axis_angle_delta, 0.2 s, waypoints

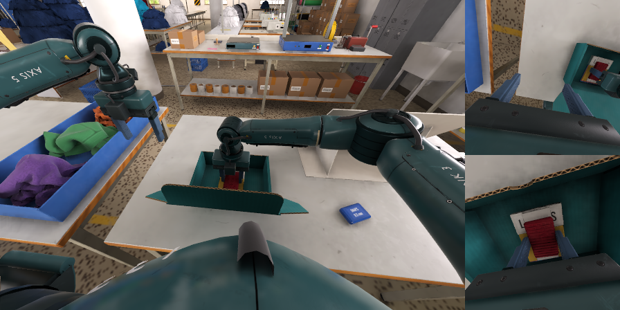R 439 44 836, 1 0 -100, -1 -100 0, 51. L 427 289 1019, 1 0 -100, 0 -100 0, 85. Base. Head 6 45. Camera 110 8 1286, 70 7 -71, 10 -99 0

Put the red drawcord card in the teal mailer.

right position: 0.0 0.0 -0.1; rotation: 0.46 0.78 0.41 0.1; gripper: 9.0
left position: 0.0 0.0 0.0; rotation: 0.59 -0.80 0.11 0.2
base: -0.1 0.1 0.0
